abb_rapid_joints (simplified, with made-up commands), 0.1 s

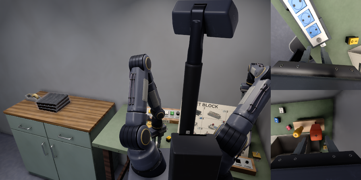R joints 33 39 16 57 -29 80 -2, 530 -492 256, -1 0 -100, -26 -97 0, 56. L joints -26 44 -7 130 -47 19 -74, 315 95 72, 0 0 -100, 64 -77 0, 30. Torso joints 576. Base. Camera -610 127 877, 90 9 -43, 8 -100 -3
T_ROB_R: MoveAbsJ [33.2,38.5,16.4,56.5,-29.3,80.1,-2.2], v10, fine, tool0;
T_ROB_R: g_MoveTo 55.7;
T_ROB_L: MoveAbsJ [-26.1,44.1,-7.5,130.0,-47.4,18.9,-73.5], v10, fine, tool0;
T_ROB_L: g_MoveTo 29.8;
Set_torso [576.4];
Set_base [0.0,0.0,0.0];

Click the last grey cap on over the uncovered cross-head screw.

T_ROB_L: MoveAbsJ [-33.4,47.7,-3.3,128.8,-47.9,20.4,-71.3], v300, fine, tool0;
